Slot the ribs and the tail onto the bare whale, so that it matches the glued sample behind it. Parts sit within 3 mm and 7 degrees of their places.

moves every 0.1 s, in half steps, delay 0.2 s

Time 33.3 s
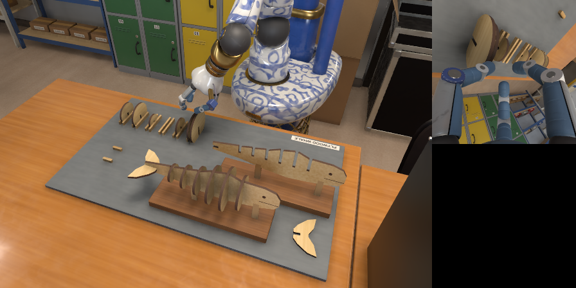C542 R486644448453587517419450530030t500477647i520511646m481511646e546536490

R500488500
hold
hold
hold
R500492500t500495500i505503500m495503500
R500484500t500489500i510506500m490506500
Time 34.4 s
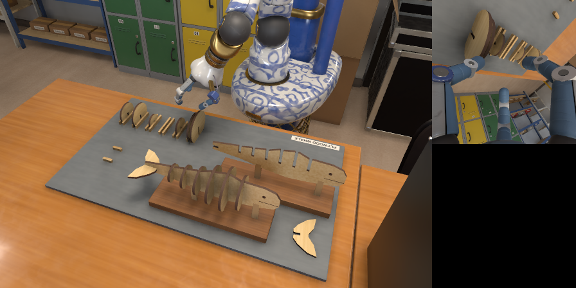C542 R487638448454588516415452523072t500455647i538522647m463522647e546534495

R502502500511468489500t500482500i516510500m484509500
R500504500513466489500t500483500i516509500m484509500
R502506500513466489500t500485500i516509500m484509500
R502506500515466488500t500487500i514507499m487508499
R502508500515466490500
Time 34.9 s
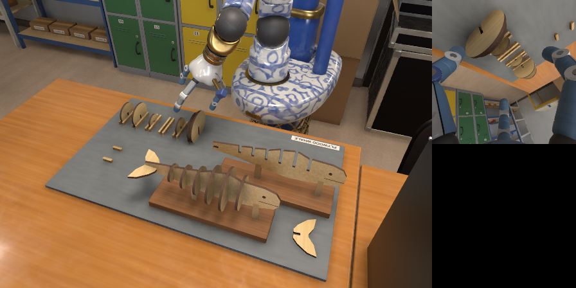C542 R487639448459591512409460492129t500428647i563537647m437537647e545534497

R502510500515464490500t500494499m497502500
R504510500517464492500
R504510500517466494500
R502512498516466494500
R502512500514470497500
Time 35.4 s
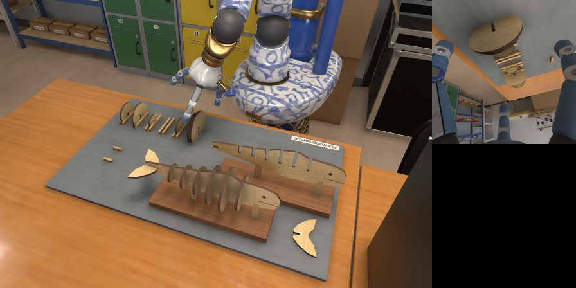C542 R488641448462592513414470458142t500417646i571541646m429541647e544534495

R502512500514474499500
R502512498512478499500
R502512498508484499500
R502510500504490500500
R500508502504494500500
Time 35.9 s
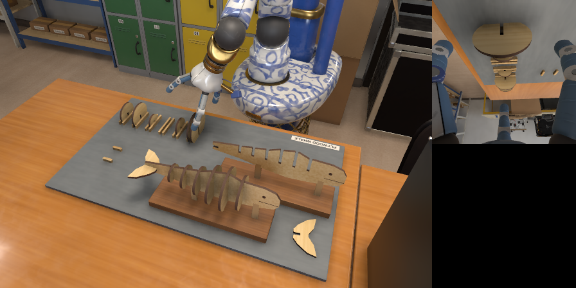C542 R489644447461591514426478437142t500417646i571541646m429541647e544535492

hold
hold
hold
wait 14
R498508500t500507501i494497501m504497500
R494518503
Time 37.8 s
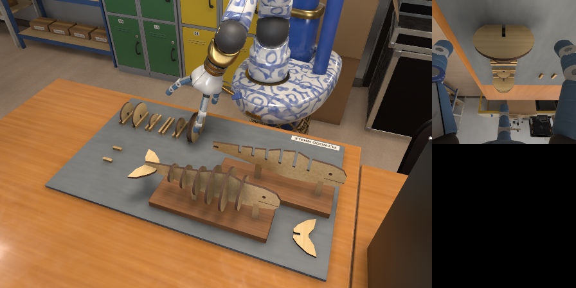C542 R489645448461591515427479435142t500417646i571541646m429541647e544535491

R488530505i495498500m503498500
R484536506t500500501i498499500
R484538506t500505501i492496502m508495502
R484534506t500499500i499499500m501500500
R488526505t500505501i492495502m508496502
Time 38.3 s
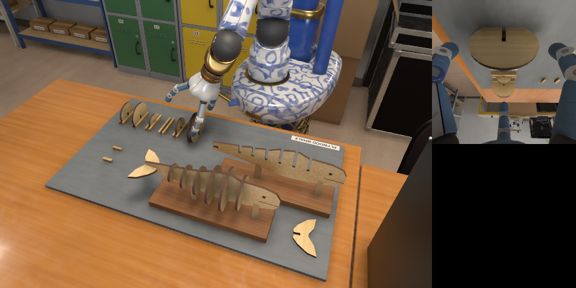C542 R486653449461591515427479435134t500424648i564537647m435538647e542538485

R492518503t500498499i504502499m497502499
hold
Rm496502498
R500500500t500499499
hold
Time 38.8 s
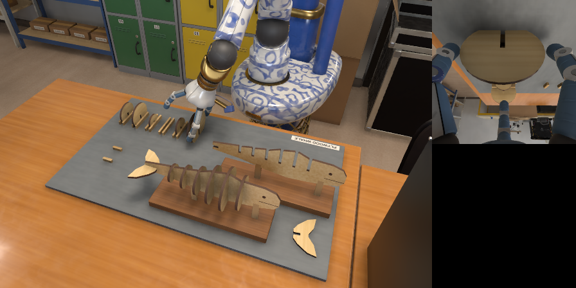C542 R484657449461591515427479435134t500425647i565537647m435538647e541539482

Rt500503500i498499500
Ri495497501
Rt500503500
Ri495497501
Rt500502500
Rt500502500i497498500
hold
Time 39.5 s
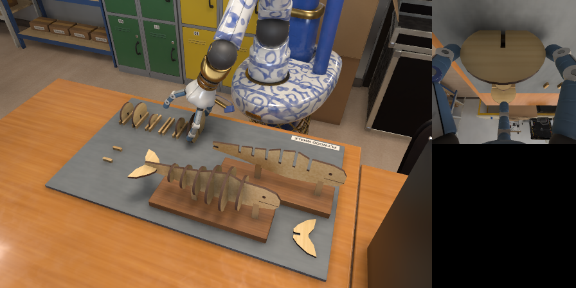C542 R484657449461591515427479435128t500428647i560534648m435538646e541539482

hold
Rt500501499
hold
Rt500502500
Rt500505501
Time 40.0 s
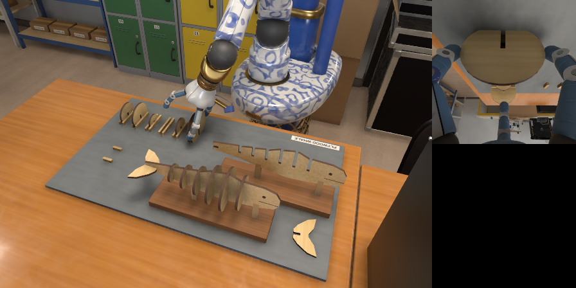C542 R484657449461591515427479435127t500428646i559534648m435538646e541539482

hold
hold
R500498500
R500494500
R500488500
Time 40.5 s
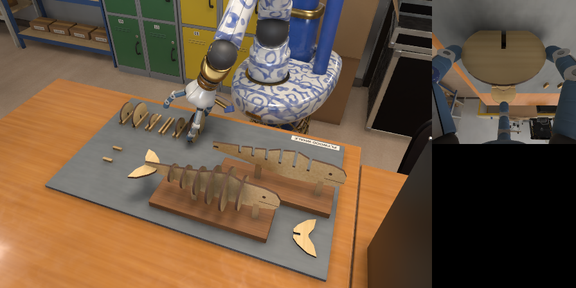C542 R484657449461591515427479435127t500430646i559535647m435538646e541539482

R500482500
R500466500
R500452500
R504446498
R507444493
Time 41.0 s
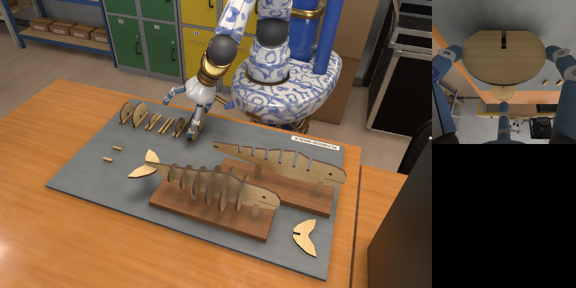C542 R484652449461591515427479435127t500430646i559535647m435538646e542537487

R520444480
R537444466
R551444451
R562444439
R568448435
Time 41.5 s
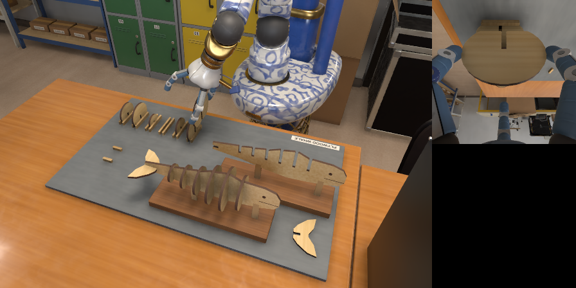C542 R490637444461591515427479435127t500430646i559535647m435538646e545534495

R571454432500500502500
R571458430
R573462430
R573464430500502500500
R573468430
